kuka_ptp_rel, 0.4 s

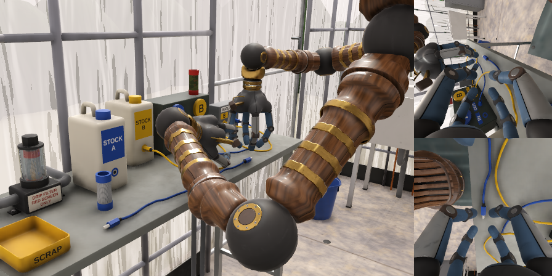R joints 32 75 -90 117 76 -97 130, 552 -26 70, 0 0 -100, 71 -71 1, 43, tips 0 -32 178, 32 0 179, 0 31 178, -32 0 179. L joints 83 51 -96 119 103 -62 -12, 557 131 96, 11 -89 -44, -73 22 -64, 43, tips 0 31 179, 32 0 179, 0 -31 178, -32 0 179. Torso joints 304. Base. Camera -87 1067 462, 57 -77 -29, -80 -60 2

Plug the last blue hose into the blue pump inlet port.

R: PTP_REL {A1 1.11, A2 -2.29, A3 -3.70, A4 -1.16, A5 -3.77, A6 2.94, A7 -0.69}
L: PTP_REL {A1 0.01, A2 0.04, A3 0.07, A4 0.06, A5 0.05, A6 -0.02, A7 0.06}
L: GRIP(43.4)
SET_torso({t1 -0.8})
